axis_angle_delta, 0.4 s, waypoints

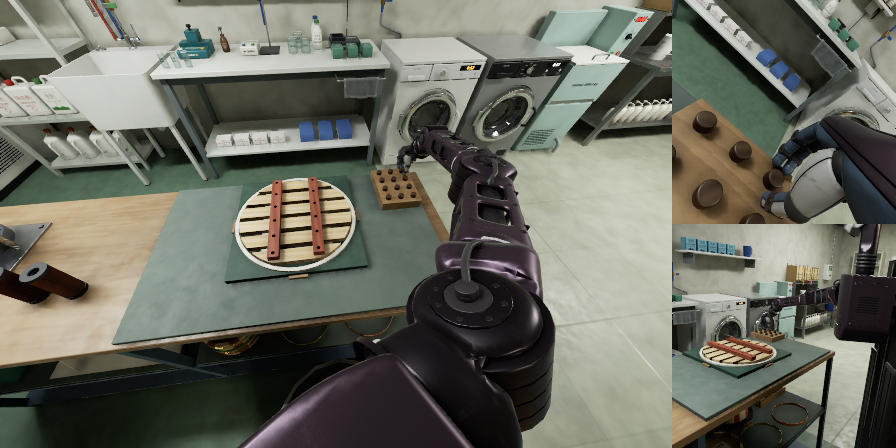R 476 -645 60, 0 0 -100, 86 -51 0, 25, tips 13 20 105, 20 58 105, 5 58 106, -9 34 56, -17 33 50. Base. Head -38 52. Camera 110 -51 570, 49 -38 -78, -62 -78 0

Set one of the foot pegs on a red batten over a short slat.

position: 0.1 0.0 -0.1; gripper: 1.4; thumb: 0.0 0.6 0.0; index: 0.0 -0.5 0.0; middle: 0.0 -0.6 0.0; ring: 0.0 0.0 0.0; little: 0.0 0.0 -0.1
base: 0.0 0.0 0.0
